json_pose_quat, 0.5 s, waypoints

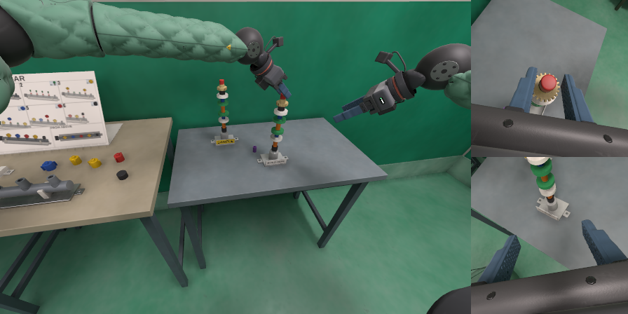R 586 -430 297, 54 46 -71, 65 -76 0, 80. L 737 -298 313, 16 -69 -71, -98 -22 0, 33. Camera 144 -21 546, 76 -13 -64, -18 -98 0
{"right": {"position": [0.586, -0.430, 0.297], "rotation": [0.133, -0.866, -0.320, -0.360], "gripper": 0.080}, "left": {"position": [0.737, -0.298, 0.313], "rotation": [0.239, 0.722, -0.576, 0.298], "gripper": 0.033}}

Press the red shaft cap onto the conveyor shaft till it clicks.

{"left": {"position": [0.730, -0.264, 0.324], "rotation": [0.239, 0.723, -0.576, 0.298], "gripper": 0.055}}
